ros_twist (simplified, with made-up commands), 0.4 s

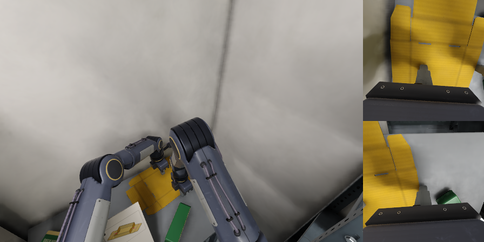R 456 -132 13, -10 -4 -99, -92 -36 11, 0. L 601 -57 14, -4 -12 -99, -91 -41 9, 0. Base. Camera 54 -22 795, 76 -20 -62, -25 -97 0

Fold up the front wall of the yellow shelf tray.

right_twist: {linear: {x: 0.003, y: -0.004, z: 0.010}, angular: {x: 0.33, y: 0.14, z: -0.03}}
right_gripper: {position: 0.000}
left_twist: {linear: {x: 0.000, y: 0.000, z: 0.000}, angular: {x: 0.00, y: 0.00, z: 0.00}}
left_gripper: {position: 0.000}
cmd_vel: {linear: {x: 0.000, y: 0.000}, angular: {z: 0.000}}
